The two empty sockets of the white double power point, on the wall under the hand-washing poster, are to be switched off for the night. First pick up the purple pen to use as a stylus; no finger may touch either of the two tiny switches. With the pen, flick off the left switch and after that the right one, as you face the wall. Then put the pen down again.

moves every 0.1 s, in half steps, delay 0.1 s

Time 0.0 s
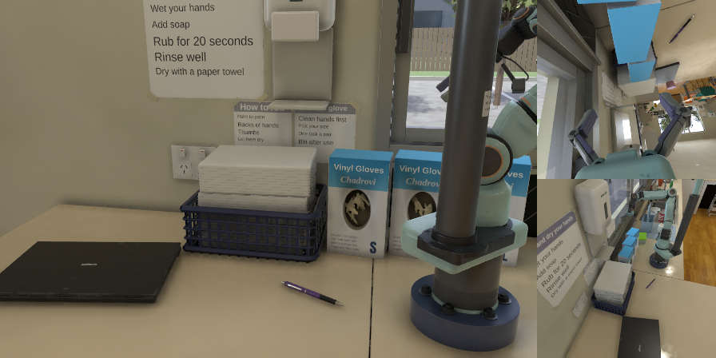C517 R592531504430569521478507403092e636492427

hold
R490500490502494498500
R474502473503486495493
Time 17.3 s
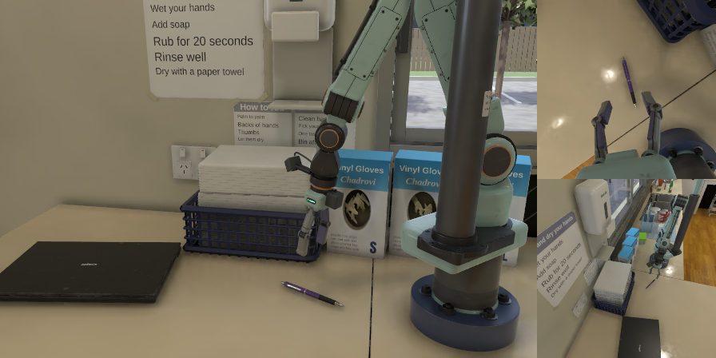C517 R523588452487599510563500578050e555477432

hold
hold
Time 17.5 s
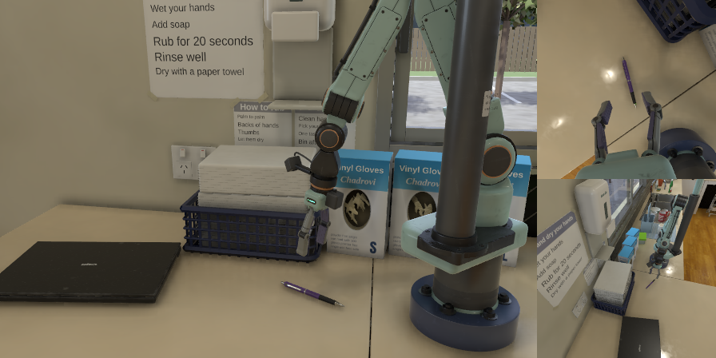C517 R523588452487599510563500578050e555477432

hold
hold
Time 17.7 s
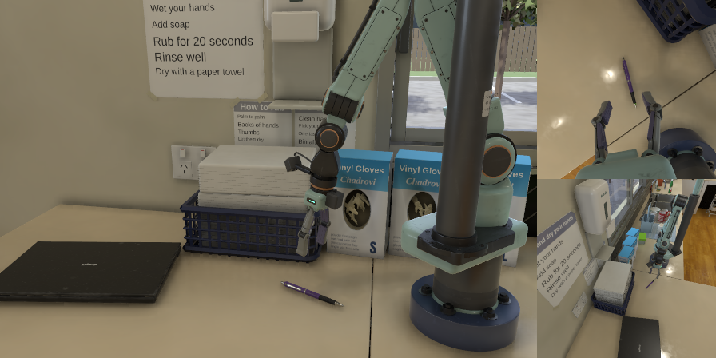C517 R523588452487599510563500578050e555477432

done
